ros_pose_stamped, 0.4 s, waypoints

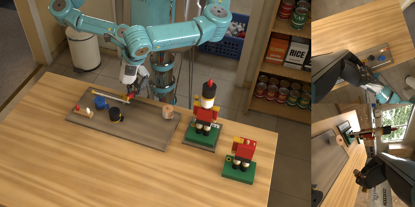R 446 63 1072, 63 -9 -77, 19 98 4, 5, tips 16 31 124, 16 57 125, 7 45 64. L 482 58 1219, -71 -45 -55, -57 -11 82, 14, tips 15 -26 124, 15 -68 125, 7 -43 74. Base. Camera 1231 488 1972, -62 -27 -73, -39 92 -1
right_pose: {position: {x: 0.4462, y: 0.0626, z: 1.0717}, orientation: {x: 0.097, y: 0.937, z: -0.014, w: 0.337}}
right_gripper: {position: 0.0050}
right_thumb: {thumb_x: 0.0158, thumb_y: 0.0310, thumb_z: 0.1240}
right_index: {index_x: 0.0163, index_y: 0.0571, index_z: 0.1251}
right_middle: {middle_x: 0.0068, middle_y: 0.0450, middle_z: 0.0639}
left_pose: {position: {x: 0.4817, y: 0.0577, z: 1.2189}, orientation: {x: 0.722, y: -0.503, z: -0.185, w: 0.437}}
left_gripper: {position: 0.0145}
left_thumb: {thumb_x: 0.0147, thumb_y: -0.0261, thumb_z: 0.1240}
left_index: {index_x: 0.0155, index_y: -0.0680, index_z: 0.1254}
left_middle: {middle_x: 0.0066, middle_y: -0.0431, middle_z: 0.0737}
base: {forward: 0.0000, left: 0.0000, turn_left: 0.000}

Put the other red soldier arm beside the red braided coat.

right_pose: {position: {x: 0.4170, y: 0.0335, z: 1.1586}, orientation: {x: -0.051, y: 0.897, z: 0.056, w: 0.435}}
right_gripper: {position: 0.0000}
right_thumb: {thumb_x: 0.0168, thumb_y: 0.0439, thumb_z: 0.1201}
right_index: {index_x: 0.0180, index_y: 0.0456, index_z: 0.1217}
right_middle: {middle_x: 0.0068, middle_y: 0.0452, middle_z: 0.0627}
left_pose: {position: {x: 0.4812, y: 0.0567, z: 1.2185}, orientation: {x: 0.721, y: -0.504, z: -0.182, w: 0.440}}
left_gripper: {position: 0.0151}
left_thumb: {thumb_x: 0.0148, thumb_y: -0.0259, thumb_z: 0.1240}
left_index: {index_x: 0.0154, index_y: -0.0678, index_z: 0.1254}
left_middle: {middle_x: 0.0067, middle_y: -0.0428, middle_z: 0.0733}
